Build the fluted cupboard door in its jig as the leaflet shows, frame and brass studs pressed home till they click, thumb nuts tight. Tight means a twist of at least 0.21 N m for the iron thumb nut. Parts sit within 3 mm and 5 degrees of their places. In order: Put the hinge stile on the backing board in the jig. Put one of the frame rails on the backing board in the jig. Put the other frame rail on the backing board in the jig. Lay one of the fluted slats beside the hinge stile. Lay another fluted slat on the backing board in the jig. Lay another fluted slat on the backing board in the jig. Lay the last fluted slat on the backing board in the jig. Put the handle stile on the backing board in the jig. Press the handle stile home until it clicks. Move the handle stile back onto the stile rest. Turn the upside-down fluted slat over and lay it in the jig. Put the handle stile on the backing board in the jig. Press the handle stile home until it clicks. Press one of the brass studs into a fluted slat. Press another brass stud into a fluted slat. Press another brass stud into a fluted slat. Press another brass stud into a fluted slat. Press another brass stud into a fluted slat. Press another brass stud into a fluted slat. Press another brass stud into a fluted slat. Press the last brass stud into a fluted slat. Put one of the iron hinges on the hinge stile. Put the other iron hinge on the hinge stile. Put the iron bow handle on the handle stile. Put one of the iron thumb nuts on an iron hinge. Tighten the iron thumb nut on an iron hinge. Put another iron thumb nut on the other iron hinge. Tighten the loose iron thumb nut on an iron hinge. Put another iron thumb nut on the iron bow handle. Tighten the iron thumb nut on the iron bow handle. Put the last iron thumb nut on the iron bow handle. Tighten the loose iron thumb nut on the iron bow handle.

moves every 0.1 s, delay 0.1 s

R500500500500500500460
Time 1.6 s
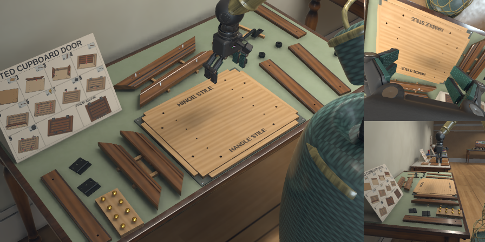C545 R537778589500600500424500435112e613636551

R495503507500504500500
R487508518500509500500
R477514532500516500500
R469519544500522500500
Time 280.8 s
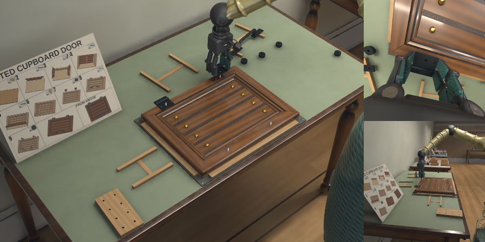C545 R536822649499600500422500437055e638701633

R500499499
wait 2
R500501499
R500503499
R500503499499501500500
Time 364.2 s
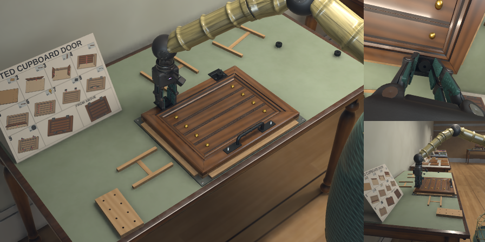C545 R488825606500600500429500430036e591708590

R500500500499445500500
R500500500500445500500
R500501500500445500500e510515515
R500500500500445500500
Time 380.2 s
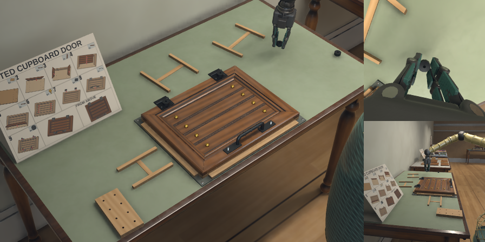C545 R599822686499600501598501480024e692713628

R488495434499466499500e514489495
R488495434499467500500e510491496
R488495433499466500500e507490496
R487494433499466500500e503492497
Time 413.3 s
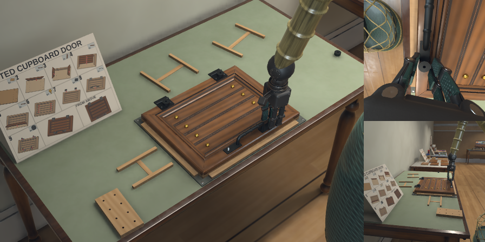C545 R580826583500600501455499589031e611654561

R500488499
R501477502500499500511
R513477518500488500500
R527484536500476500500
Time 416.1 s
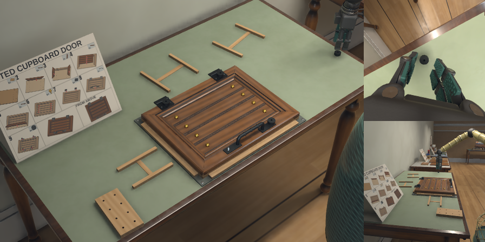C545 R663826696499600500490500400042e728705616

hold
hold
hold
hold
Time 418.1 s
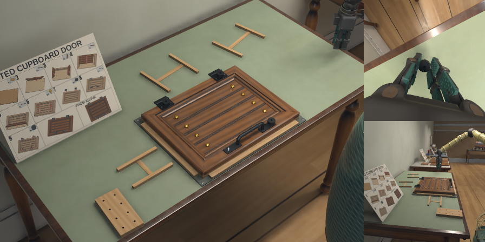C545 R660819693499600501497501400025e730701615

R468462461500473499500e506480488
R461479453500468499500e500486493
R458492449499465500500e494491498
R456498448499464500500e490494502
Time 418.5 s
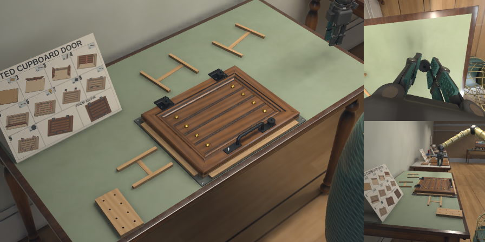C545 R644809674500600501542501409025e730694611

R457500448499464500500e485495504
R457500447499463500500e483494504
R457499448499464500500e480495505
R456499447499464500500e476494506
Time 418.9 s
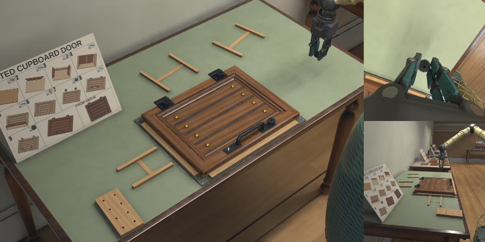C545 R626809652500600501583500444025e722691613

R456500447499464501500e472494506
R457500448499464501500e469494506
R457500448499464501500e465494506
R456500447499463500500e461496507
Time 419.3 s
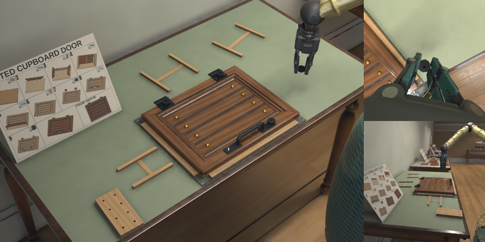C545 R607809630500600501600500495025e708688615

R456500447499463500500e458497506
R457500448499464501500e455497504
R457500447499464501500e454498503
R456500447499464501500e451500502
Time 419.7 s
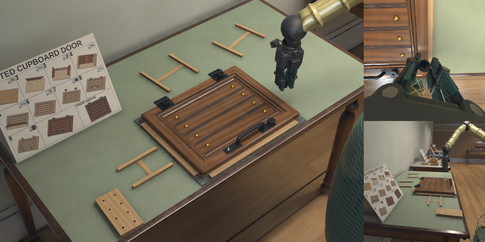C545 R588809607500600501588500548025e688685617

R456500447499464500500e449501501
R456500448499464500500e447502499
R457500448499464501500e447504497
R457500447499464501500e446505494
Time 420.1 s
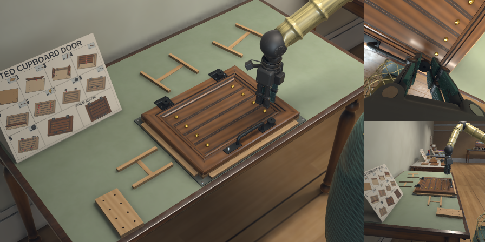C545 R569809585500600501551499586025e665686617

R457501448499464501500e445507492
R457501449499464501500e446510491
R458502450499465501500e447512489
R464506456500470501500e452513489
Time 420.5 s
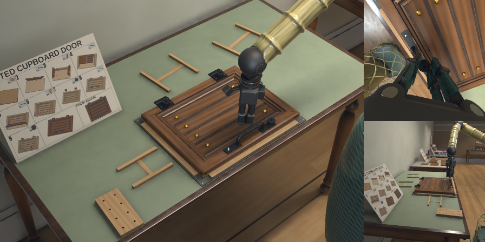C545 R551809563500600500499500600025e640689612

R470509464500476500500e459514490
R480513476499484500500
R489514487499491501500
R496511495
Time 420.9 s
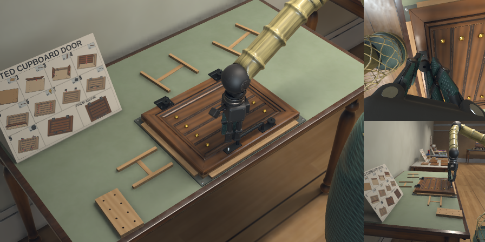C545 R541814552500600500473500596025e627694609

R499507499
R500504500500500500500
R500504500
hold
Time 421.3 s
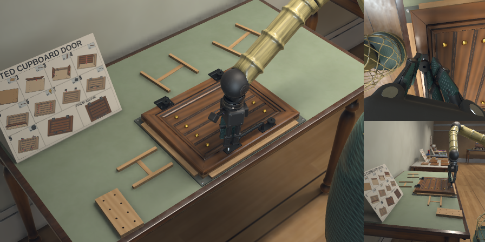C545 R541817552500600500472500596025e626695609

R500501500
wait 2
R500501499
R501504500
R501505500
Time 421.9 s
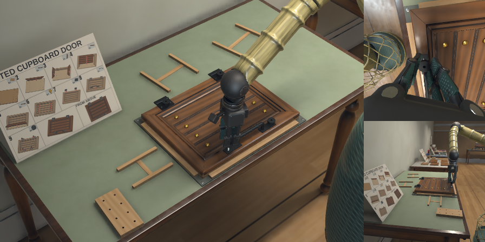C545 R541818552500600500472500596025e625696609

R500505500
R500505500
R500505499
R500505499
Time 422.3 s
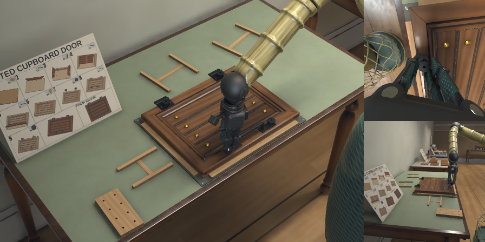C545 R541820552500600500472500596025e624697609

R500505500
R500504500
R500503500
R500503500
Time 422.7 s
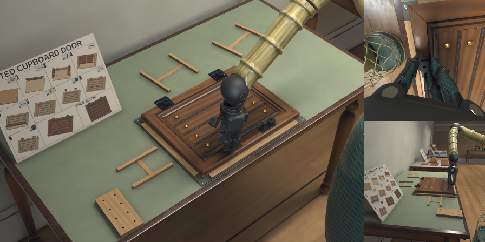C545 R541822552500600500472500596025e623698609

R500504500
R500504499e499505502
R500504499
R500504500
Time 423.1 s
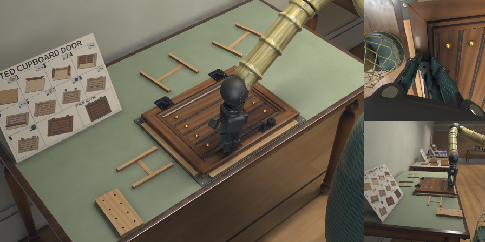C545 R541824552500600500472500596025e623700610

hold
R500501500
hold
hold
R500501500500522500500
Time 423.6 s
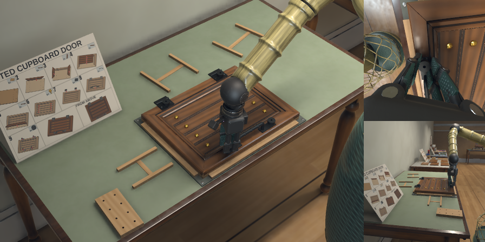C545 R541824552500600500472500596025e623700610

R500502500500544500500e494488491
R500502500500552500500e493487489
R500502500500553500500e493486488
R500502500500553500500
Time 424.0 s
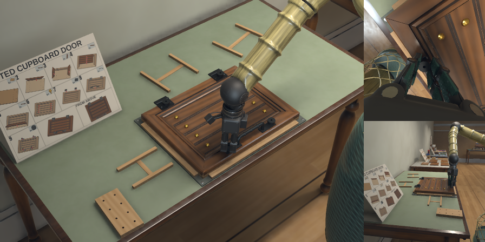C545 R541824552500600500534500594025e620694605

R500502500500552500500e491484485
R500502500500553500500
R500502500500553500500e490483482
R500502500500554500500
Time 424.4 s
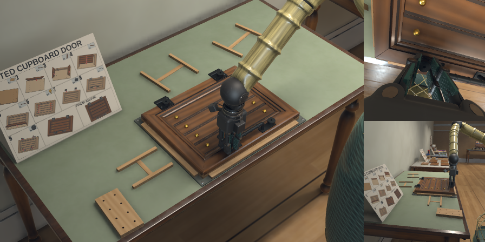C545 R541825552499600500591501542025e617686599

R500502500500555500500e488480477
R500502500501556499500
R500502500501556499500e485479470
R500502500500555500500
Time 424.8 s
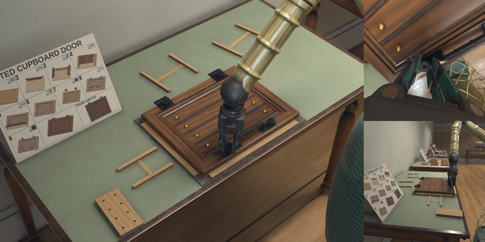C545 R541825552500600500593500462025e612677588

R500502500500555500500
R500502500500556499500
R500502500501556499500e482481461
R500502500501555499500
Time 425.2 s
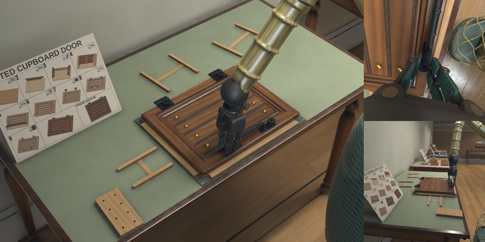C545 R541825552499600499534500406024e605668573

R501502500500555500500
R501502500501556500500
R501502500501556499500
R500502500500546499500
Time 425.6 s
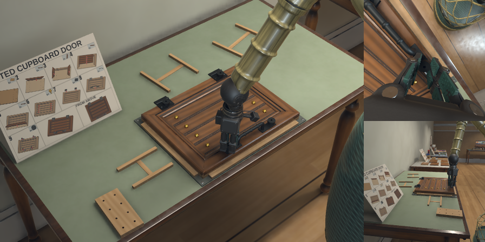C545 R541825552499600500453499412024e599662556

R500502500500529499500e492498482
R501502500501519500500
R501502500501516500500
R500502500500516499500
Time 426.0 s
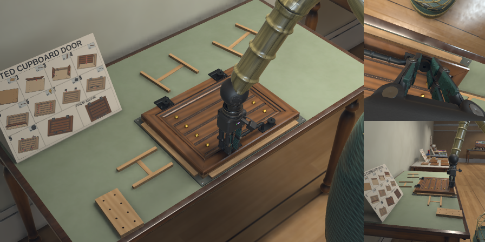C545 R541825552499600500420499440024e596660549

R500502500500516499500e497501497
R500502500500516500500e498501500
R500502500500525500500e499501503
R500502500500539499500e498501500
